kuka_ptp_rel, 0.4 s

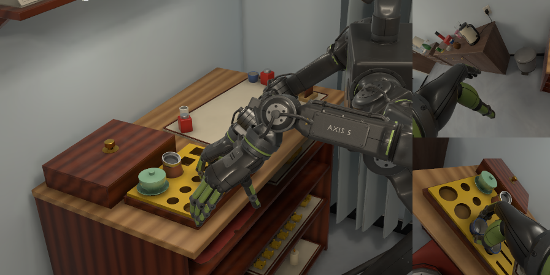R joints 50 12 -74 103 15 -97 77, 450 29 851, 1 -1 -100, 100 -4 1, 37, tips 15 20 124, 24 72 125, 6 72 125, -10 43 55, -22 42 50. L joints 60 113 -47 122 84 -68 41, 341 489 1097, 0 0 -100, -92 -38 0, 96, tips 15 12 123, 21 -106 124, 4 -106 125, -13 -107 122, -28 -104 102. Torso joints 424. Base. Camera 185 1368 1750, 18 -86 -49, -98 -18 -6

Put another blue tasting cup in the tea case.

R: GRIP(42.6)
R: SET_thumb({thumb_x -1.4, thumb_y -18.4, thumb_z 3.0})
R: SET_index({index_x 0.6, index_y 10.9, index_z 1.8})
R: SET_middle({middle_x 0.0, middle_y 11.1, middle_z 2.1})
